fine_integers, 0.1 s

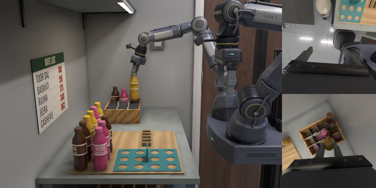R 561 -392 260, 32 -12 -94, -36 -93 0, 28. L 218 381 336, 0 0 -100, 0 -100 0, 110. Base. Camera 438 1218 510, 5 -97 -23, -100 -5 -2
56105,-39214,25960,29823,-5556,5200,2784,21805,38133,33559,31415,1,-34,11000,0,0,0

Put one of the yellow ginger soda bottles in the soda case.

55947,-39136,23778,29818,-5560,5202,1804,21802,38140,33554,31412,0,-14,11000,0,-23,0
